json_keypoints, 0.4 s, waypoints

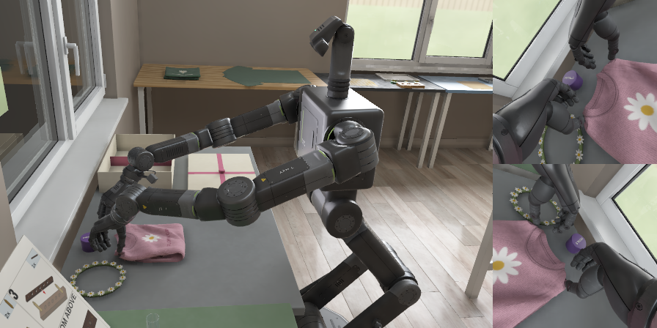R 675 -57 47, -1 0 -100, 83 56 -1, 31, tips 15 24 124, 21 70 125, 4 70 125, -13 71 121, -28 72 109. L 673 76 46, -1 0 -100, -83 56 1, 31, tips 15 -24 124, 21 -70 125, 4 -70 125, -13 -70 122, -28 -72 109. Base. Camera 475 1173 812, -16 -90 -41, -99 15 5
{"right": {"points": [675.6, -57.2, 166.7, 653.3, -71.6, 46.9, 695.8, -42.9, 46.5], "thumb": [14.8, 23.7, 124.1], "index": [21.0, 69.9, 125.5], "middle": [3.9, 70.1, 125.1], "ring": [-12.8, 70.8, 121.5], "little": [-27.8, 72.1, 109.2]}, "left": {"points": [674.9, 75.3, 166.0, 652.2, 90.2, 46.4, 694.4, 61.5, 45.7], "thumb": [15.0, -23.7, 124.2], "index": [21.2, -69.8, 125.3], "middle": [4.1, -69.8, 125.1], "ring": [-12.9, -70.0, 121.6], "little": [-28.0, -71.9, 109.3]}, "base": [0.0, 0.0, 0.000]}

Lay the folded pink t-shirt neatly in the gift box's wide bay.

{"right": {"points": [665.3, -83.0, 247.6, 644.1, -97.4, 127.6, 686.9, -68.4, 127.7], "thumb": [14.9, 23.4, 124.2], "index": [20.9, 70.0, 125.4], "middle": [3.9, 70.1, 125.0], "ring": [-12.8, 70.9, 121.5], "little": [-27.8, 72.5, 109.2]}, "left": {"points": [665.3, 95.9, 247.5, 644.1, 110.4, 127.5, 686.6, 81.5, 127.5], "thumb": [15.1, -23.5, 124.2], "index": [21.2, -70.3, 125.2], "middle": [4.1, -69.6, 125.0], "ring": [-12.8, -70.0, 121.5], "little": [-28.0, -72.1, 109.3]}, "base": [0.2, 0.0, 0.000]}
